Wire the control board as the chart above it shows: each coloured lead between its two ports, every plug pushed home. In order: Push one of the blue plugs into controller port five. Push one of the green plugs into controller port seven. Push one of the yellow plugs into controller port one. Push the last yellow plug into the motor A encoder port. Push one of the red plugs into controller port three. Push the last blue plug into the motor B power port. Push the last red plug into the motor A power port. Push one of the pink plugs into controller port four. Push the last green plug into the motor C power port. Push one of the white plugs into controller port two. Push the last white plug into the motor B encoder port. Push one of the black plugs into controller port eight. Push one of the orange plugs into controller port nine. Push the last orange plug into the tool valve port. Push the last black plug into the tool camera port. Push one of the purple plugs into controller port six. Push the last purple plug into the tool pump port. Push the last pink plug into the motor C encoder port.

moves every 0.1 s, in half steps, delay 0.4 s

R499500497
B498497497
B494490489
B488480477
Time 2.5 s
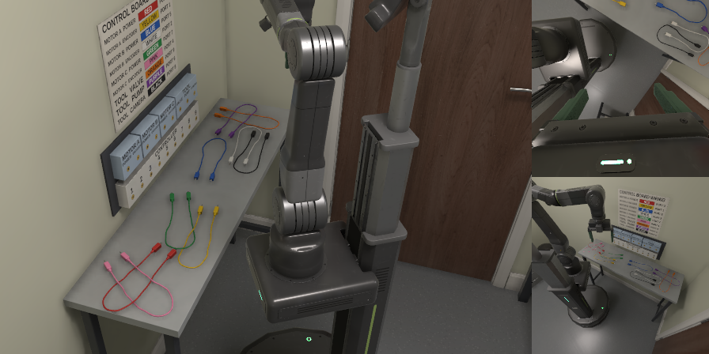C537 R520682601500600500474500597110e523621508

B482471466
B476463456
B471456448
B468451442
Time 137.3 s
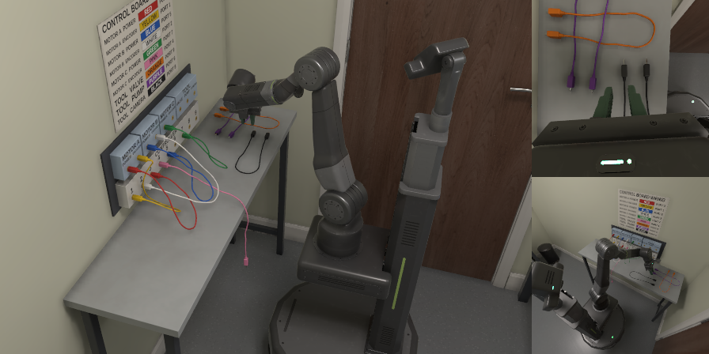C537 R487781699510590542597500478025e534682616

hold
R501498498
hold
hold
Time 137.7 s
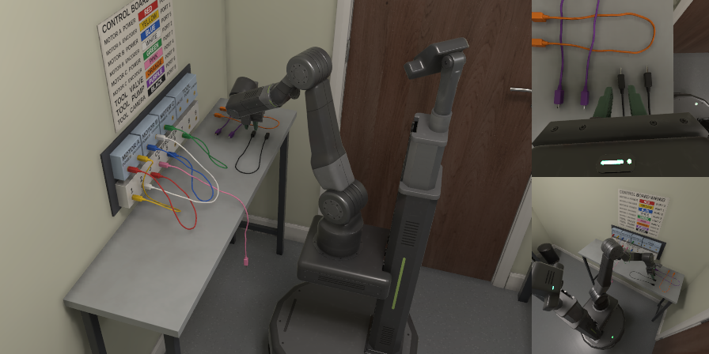C537 R488787703511590543597500477025e531684619

R502498496
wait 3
R504522511500502500500
R508544521499504502500
R508548521
R506536516
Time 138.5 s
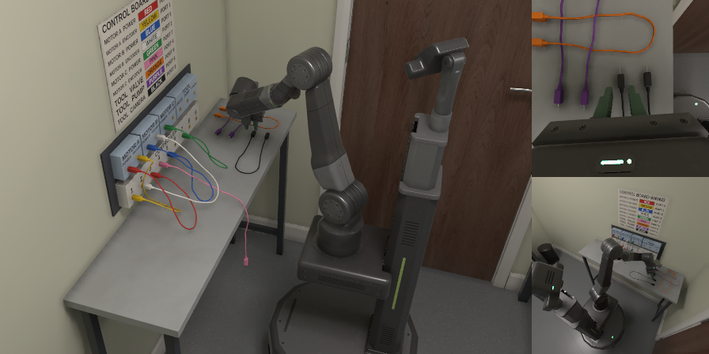C537 R488787702511590543597500477025e531684619

R505520509
hold
hold
R501500498500500500475
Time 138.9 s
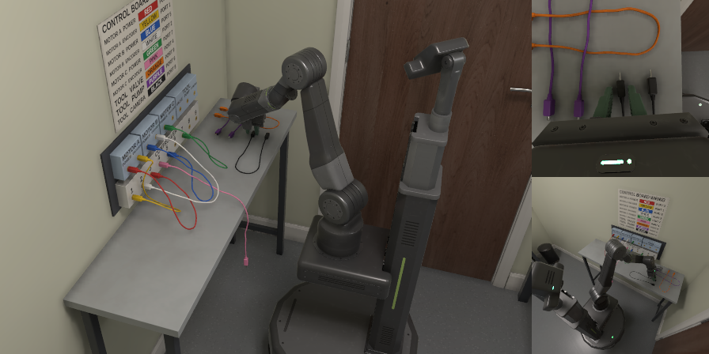C537 R489796707511590542597500475025e527687625

hold
hold
hold
hold
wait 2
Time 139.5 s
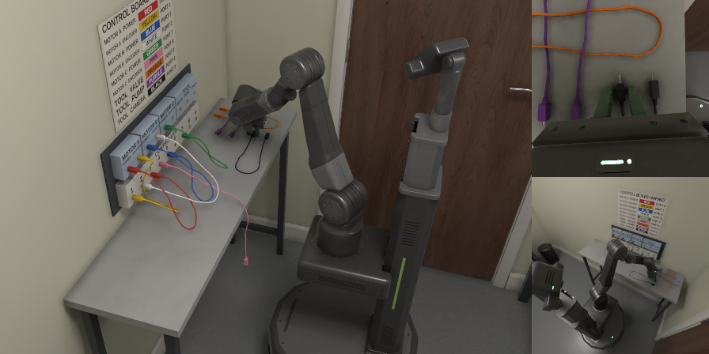C537 R490797707511590542597500475025e527687625

hold
R498470486
R492438474502496501500
R484404473502482501500
R479384479500464500500
R473374487498450499500
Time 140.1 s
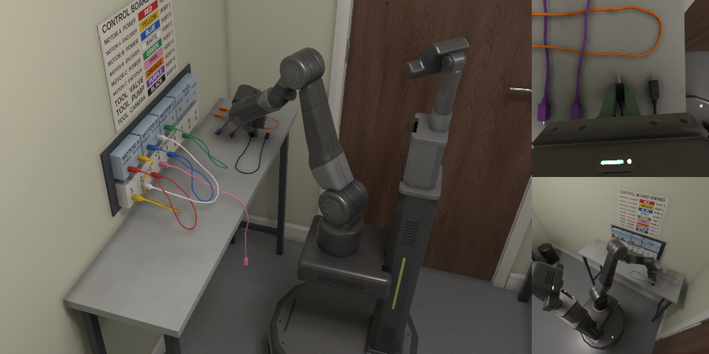C537 R490796707511590542597500475013e528686624

R470376493501442498500
R468384494506438501500
R466396488510436502500
R462416482513434506500
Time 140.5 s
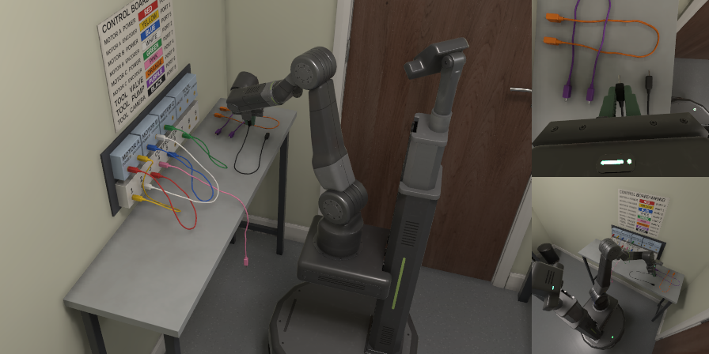C537 R486775702502590544600501494013e539680613

R459438474515434510500
R456466462512434508500
R454494447505434504500
R448530433499436497500
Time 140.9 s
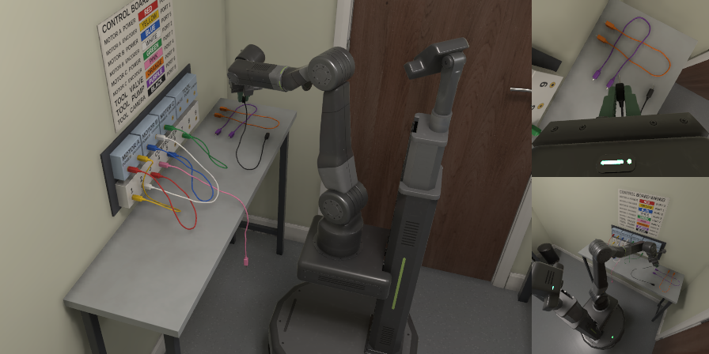C537 R478751700481588544592500540013e548678605

R443560424494438490500
R432578428491450487500
R425582443492462485500
R427584468494478488500
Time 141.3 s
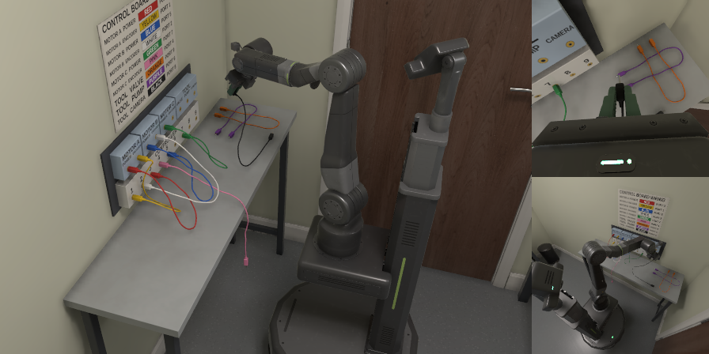C537 R468746691456583534562500579013e552677602

R433578493496490494500
R444556507
R457534511
R477512507502500501500
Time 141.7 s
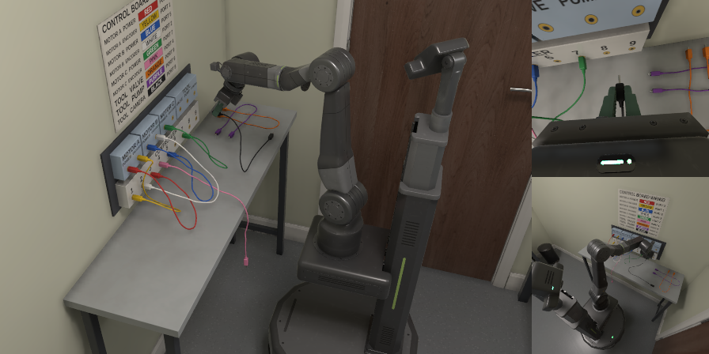C537 R453762677457589514532500595013e539680609

R493502501
hold
hold
hold
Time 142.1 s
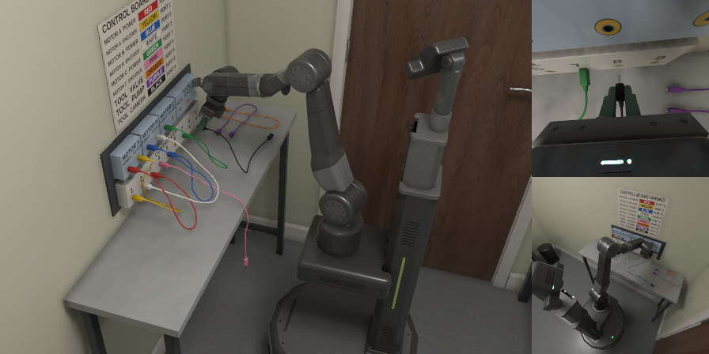C537 R442773678458590512530501595013e530683613

hold
hold
hold
hold
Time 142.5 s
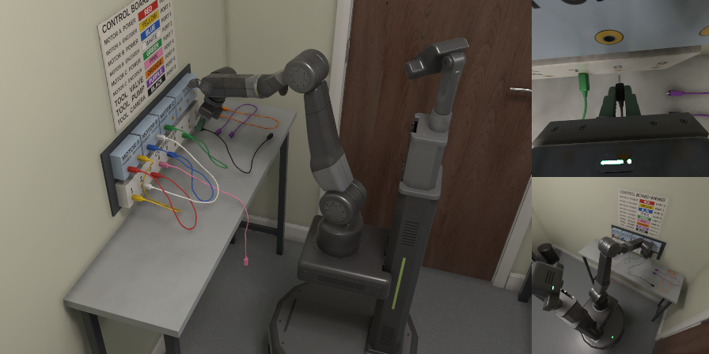C537 R441773679458590513530500596013e529683614

R500498500
R496498503499500497500
R494498504
R492498503
R493498501
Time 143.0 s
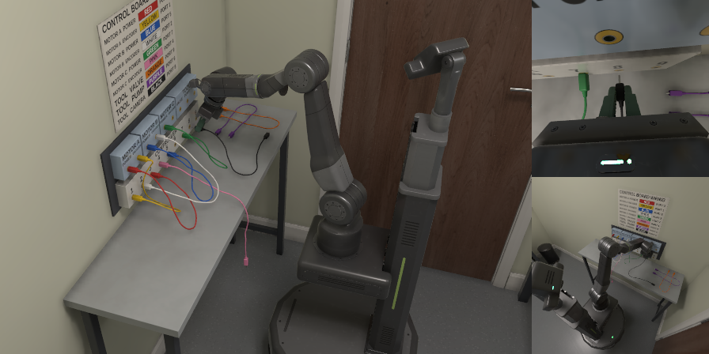C537 R441774679458590513530500596013e529683614

R491498500
R490498502
R489498504
R489498504
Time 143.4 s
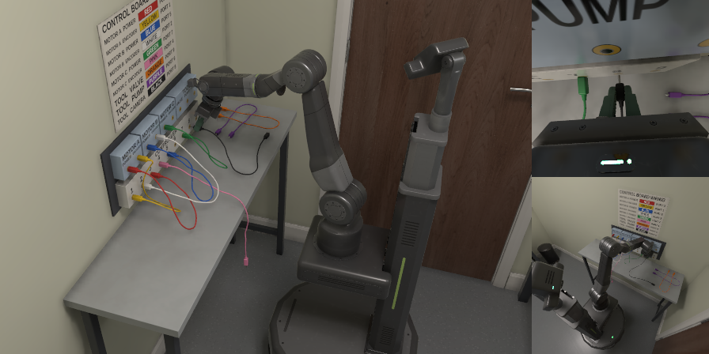C537 R440773680459591512530500596013e527684615

R489498504
R489500504
R487500505
hold
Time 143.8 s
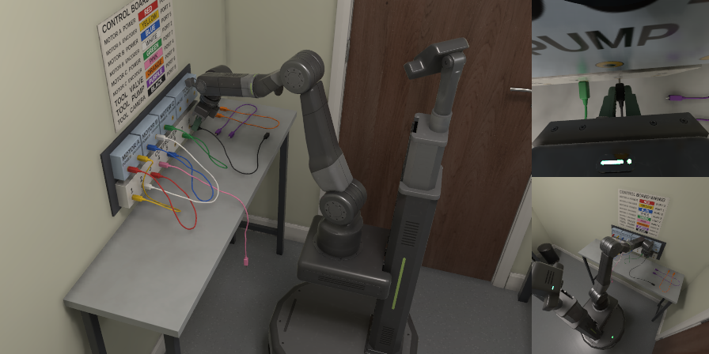C537 R438773680460591512529500596013e525685616

R497498501
R503498499
hold
hold
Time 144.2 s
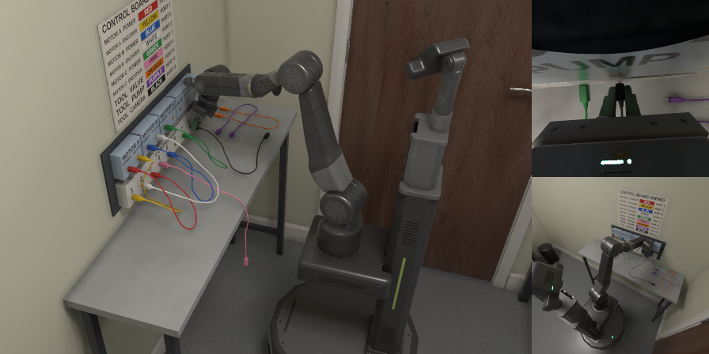C537 R436773680460591512529500596013e524686616

hold
hold
R503498499
hold
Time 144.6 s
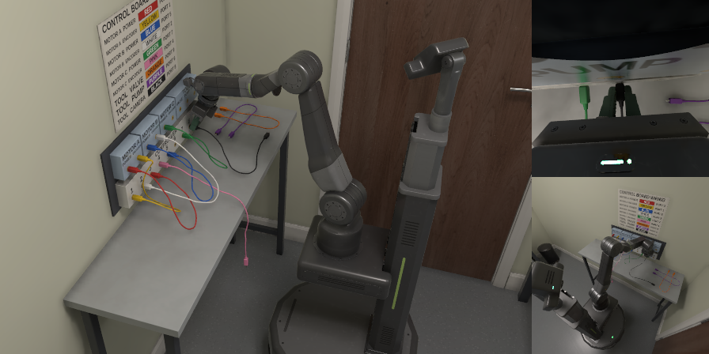C537 R436773680459590512529500596013e525685616

R504498500
hold
hold
R504498500500500500515
R504498500500500500512
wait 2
R501498498
hold
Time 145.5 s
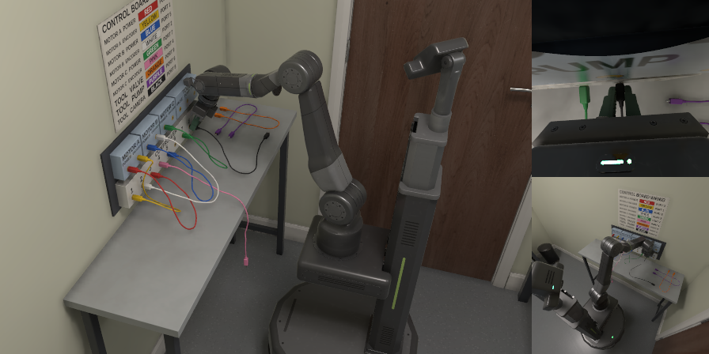C537 R436773680459590512529501596013e525685616

R505488498
R520462496
R534446512
R549454552501502498500
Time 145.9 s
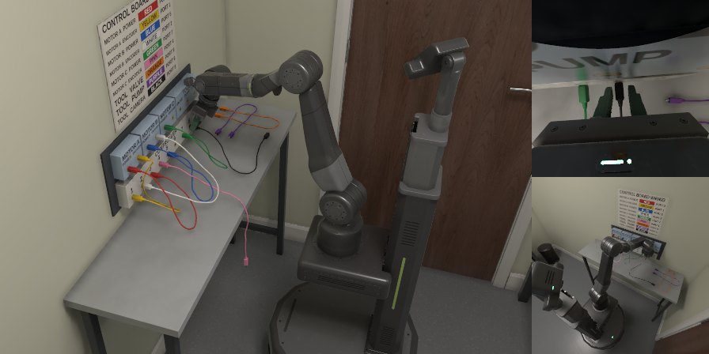C537 R437773681459590512529501596025e525685616

R555478590499504497500
R552502611499504497500
R546516617499504497500
R542524617499504497500
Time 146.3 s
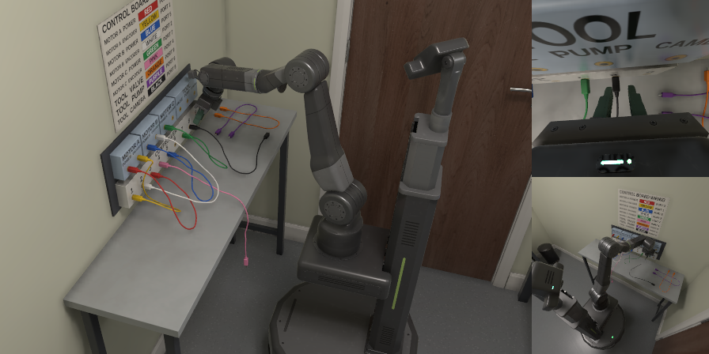C537 R443765685459590513530500595025e530683616

R540530616501504498500
R536536615501504498500
R528542609501506498500
R518552593501504498500
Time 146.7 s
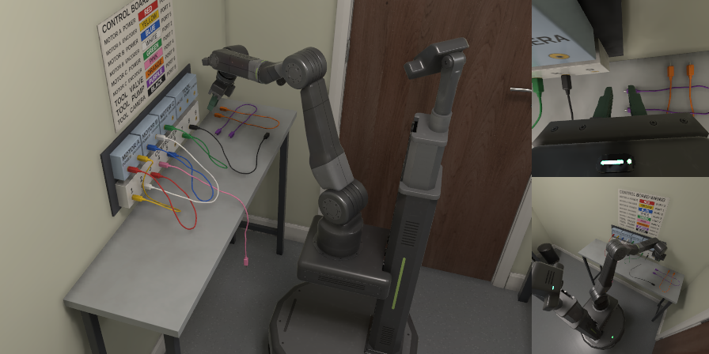C537 R453767710461591513533501595025e527688629

R506556567501502498500
R493552534
R486540511
R493518501
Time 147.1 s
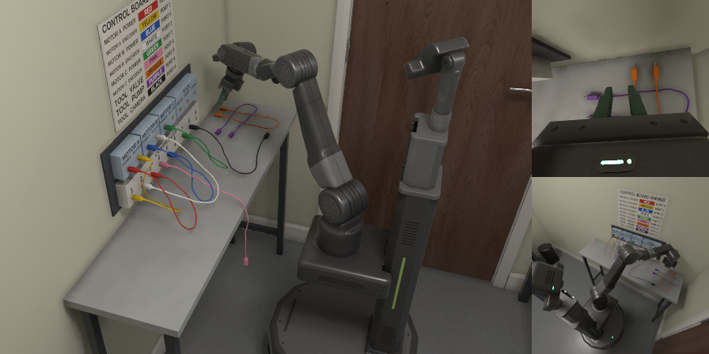C537 R459777734463592513535501594025e522699646

hold
R501496498
hold
hold
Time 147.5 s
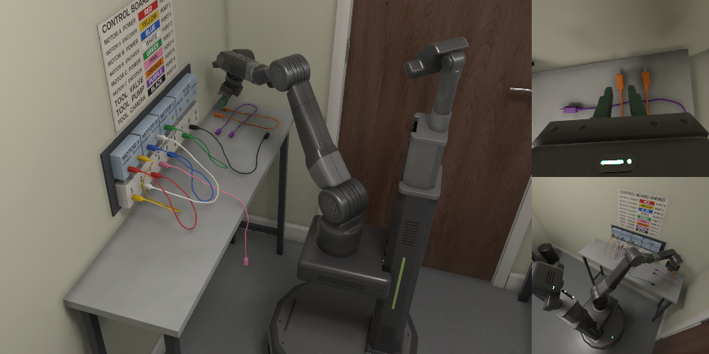C537 R457786739464592513536500593025e519704652

hold
R500498496
hold
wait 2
R493520501
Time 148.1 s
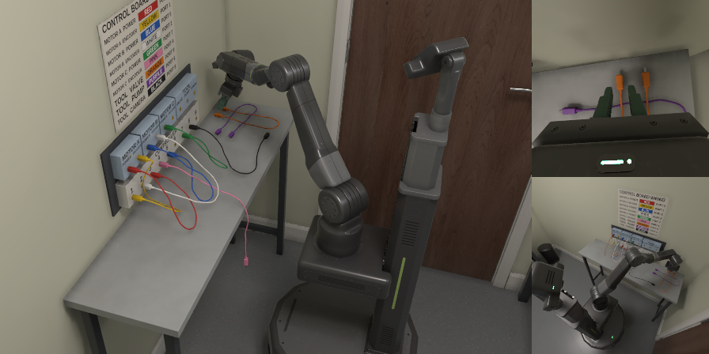C537 R457786739464592514536500593025e519704652

R483542503
R481548502
R486536502
R493520501
hold
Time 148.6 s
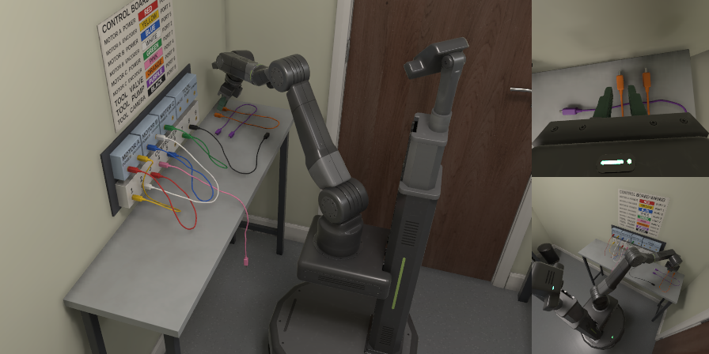C537 R457787739464592514536500593025e518705652

hold
hold
R503498499502500501475
hold
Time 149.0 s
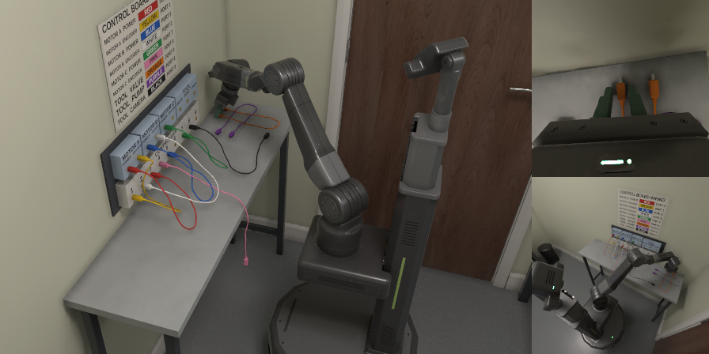C537 R453796740464592514536500593025e515709655

hold
hold
hold
hold
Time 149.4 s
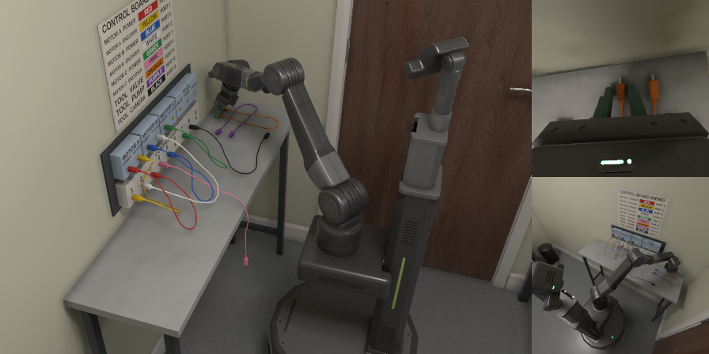C537 R453796740463592514536500593025e515708655

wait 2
R512468493
R524434487
R533400482500498500500
R532384480
R529374481
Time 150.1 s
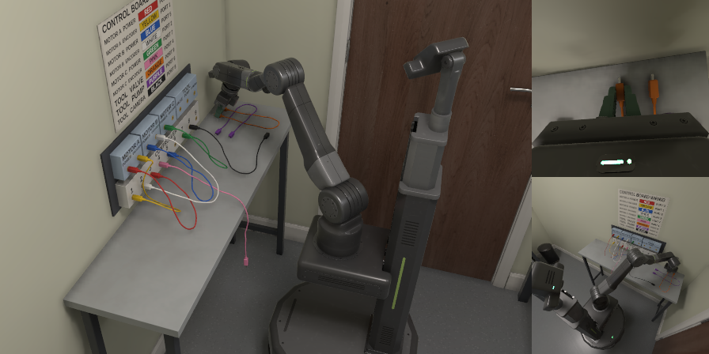C537 R454796740464592514536500593013e516707654

R527372480
R527372480498498499500
R528372478
R530374474501498503500
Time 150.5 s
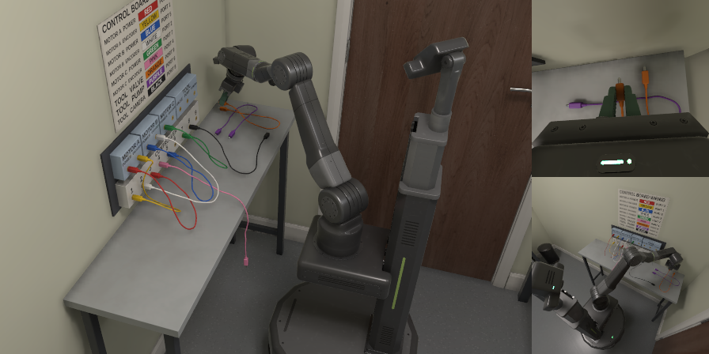C537 R460774737463592514535500594013e523698646

R532374471502498505500
R534378461502498510500
R535386450504496515500
R533402431506496516500
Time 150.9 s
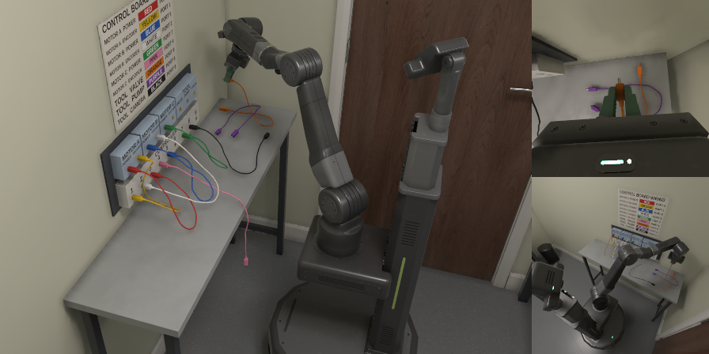C537 R466746733463592513534500594013e529692640

R524432416505496513500
R498496411
R474560415499498497500
R460594421497498492500
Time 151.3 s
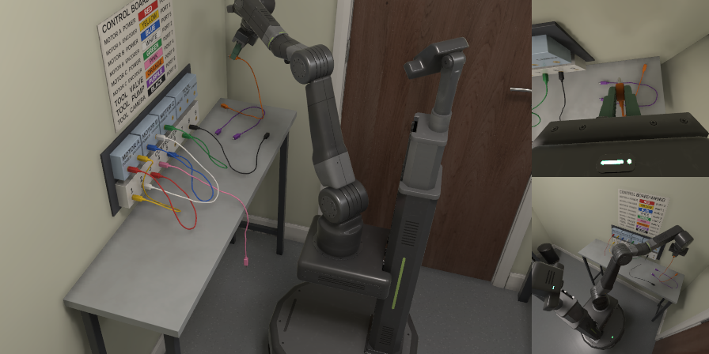C537 R472723725456589515533500595013e536687633

R458600429496498489500
R458606440496498489500
R457612451496498489500
R456616462497500492500
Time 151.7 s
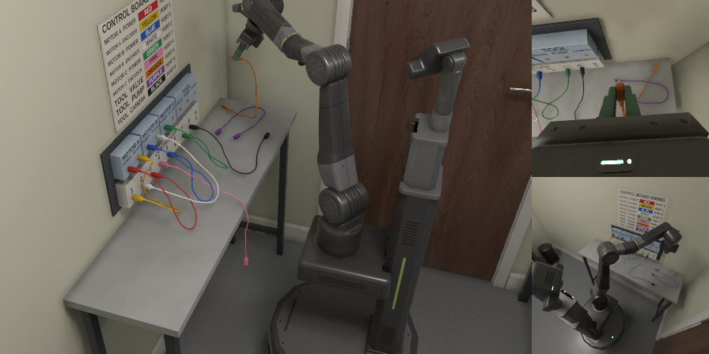C537 R471724705453587515530500595013e545679614

R456614472497500492500
R451604486
R447588499499500497500
R449560509
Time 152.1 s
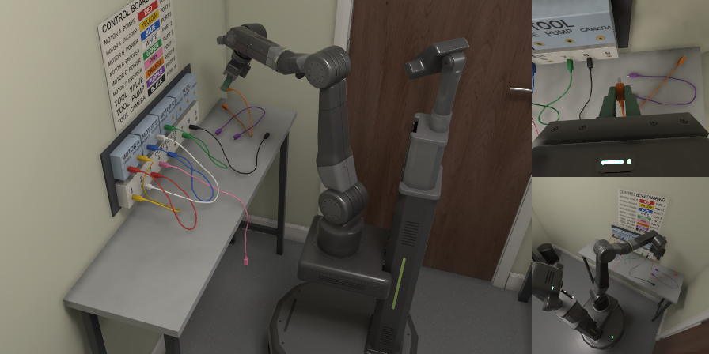C537 R463745694459590512529500596013e542680613

R457534511
R477512507
hold
hold
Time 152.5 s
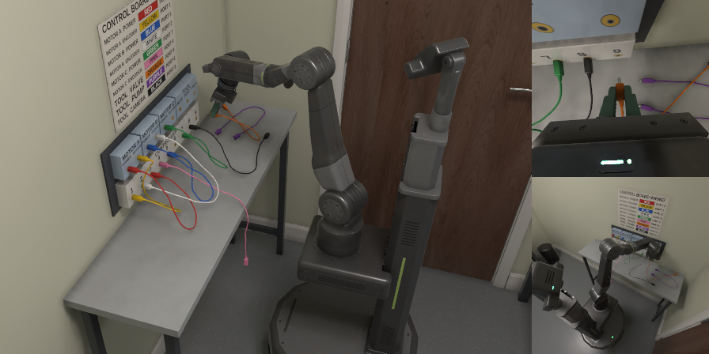C537 R452768691463592511530501596013e532683618

hold
hold
R501498498
hold
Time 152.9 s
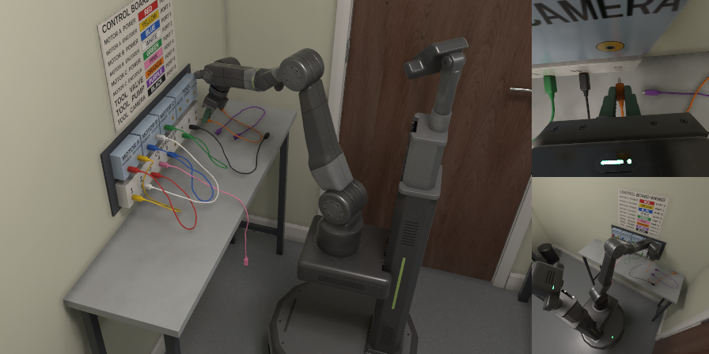C537 R446773693463592511529501596013e526686621

hold
R500498500
R496498503
R494500504
R493500501502500501500
R491498500
R491496500
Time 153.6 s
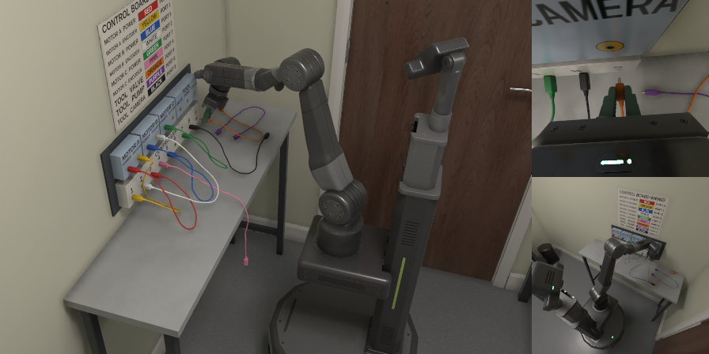C537 R446773693463592511530501596013e526686621

R490498502
R491498500
R491498500
R488498501
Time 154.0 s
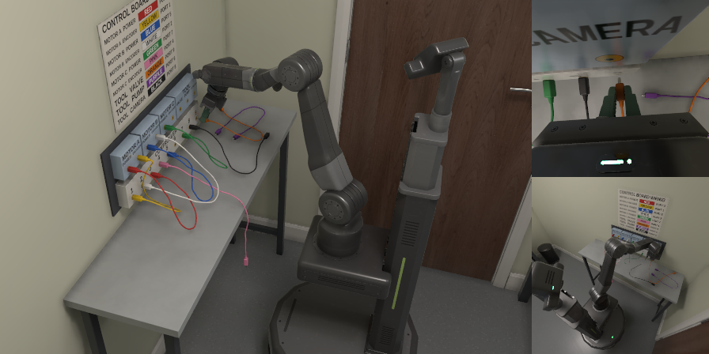C537 R444773694462592512530500596013e524687622

R488498503
R485498504
hold
R498498499
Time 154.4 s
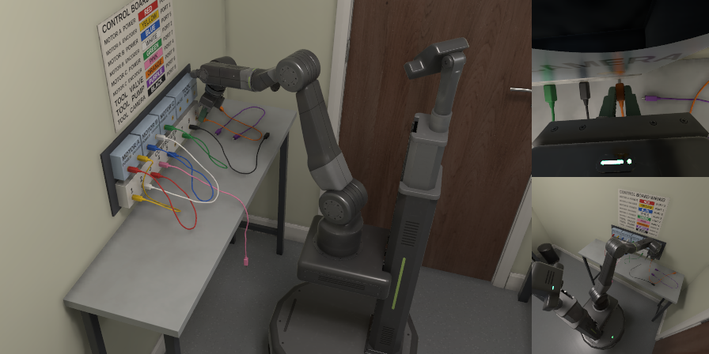C537 R442773694463592511530500596013e523688623

R501498498
hold
R501498498
hold
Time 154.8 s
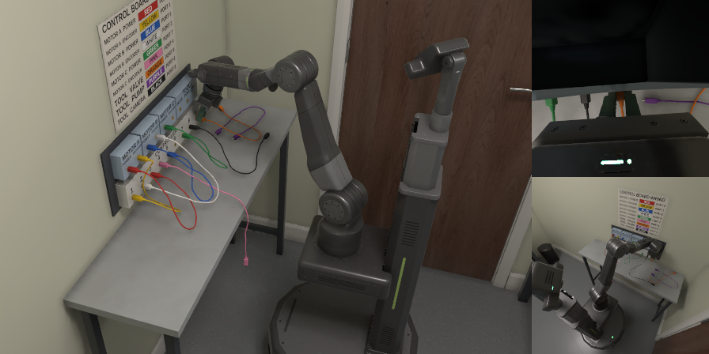C537 R441773695463592511530500596013e522688624

hold
R501498498500500500514
R501498498500500500512
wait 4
R506488496
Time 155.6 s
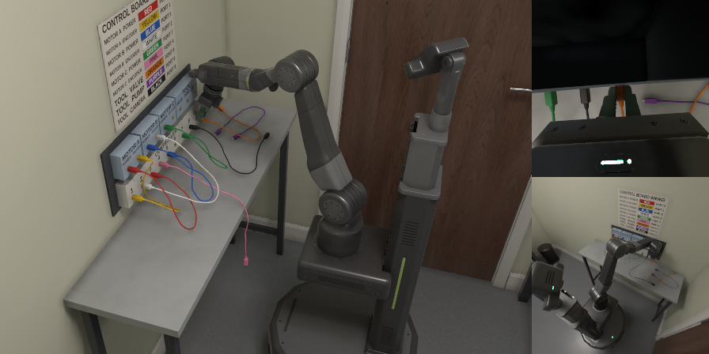C537 R441773695463592512530500596013e522688623

R518464495
R531448508502506501500
R543454545501520503500
R547474582502532505500
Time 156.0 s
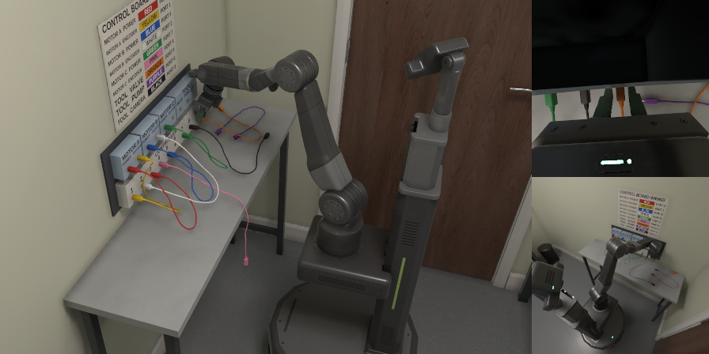C537 R441773695463592512530500596025e522688623

R544504603502538505500
R539522609502540505500
R534532611505542504500
R532536610506540505500
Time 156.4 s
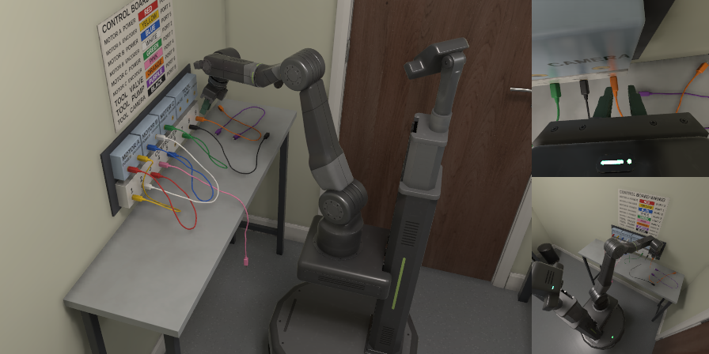C537 R448764701462591516539500592025e527686624

R529542607506538505500
R524546600505534503500
R511554585504528502500
R499556564504518502500
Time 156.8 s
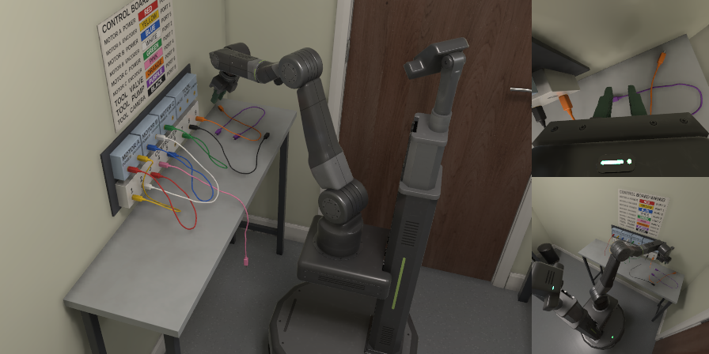C537 R456769725466590529565500576025e524692635

R493550539
R491534520502502501500
R495516506
hold
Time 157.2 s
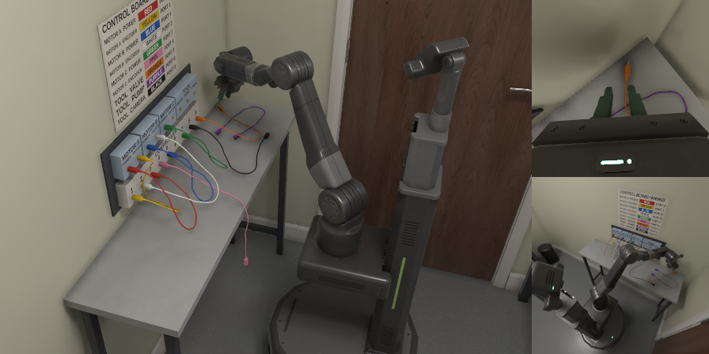C537 R460780746472588538580500560025e518701647

hold
hold
R494520508504500502500
R490540517
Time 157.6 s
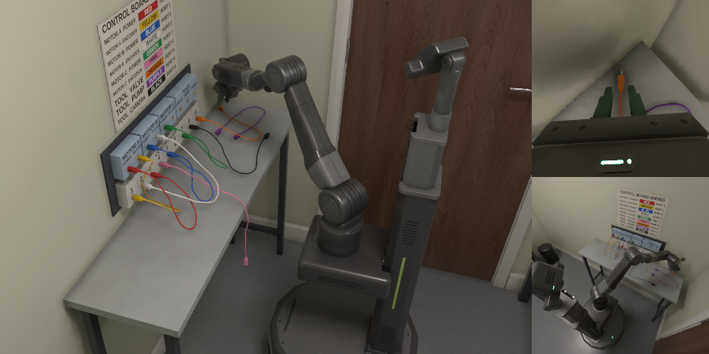C537 R458787750472588539582500558025e516704650

R487546518502500501500
R489534515
R495518506
hold
